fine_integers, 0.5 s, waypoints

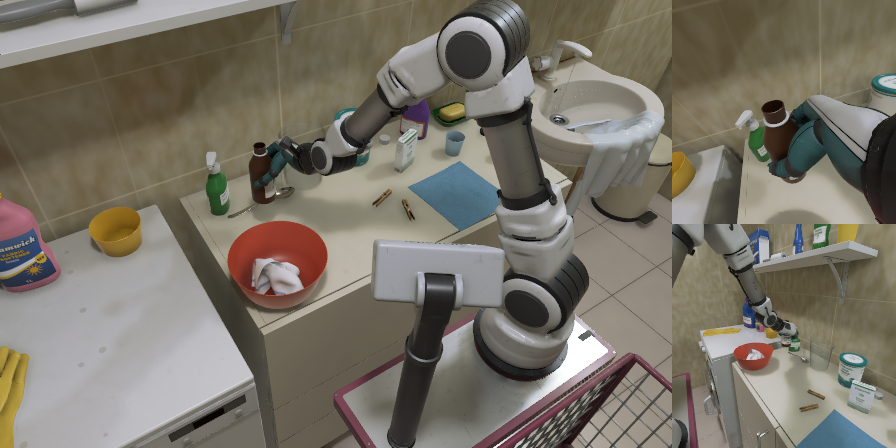R 852 152 162, 33 62 -71, 88 -47 0, 46, tips 15 15 124, 20 73 126, 4 77 125, -13 74 121. Camera -14 513 934, 59 -39 -71, -53 -85 2
85196,15231,16246,-22200,-13292,-9160,4583,1537,1451,12436,2048,7347,12566,414,7722,12505,-1265,7439,12145

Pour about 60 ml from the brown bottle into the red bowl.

85220,15202,18414,-22199,-13302,-9163,3137,1632,3729,12031,2009,5929,12280,433,7153,12397,-1235,7120,12088
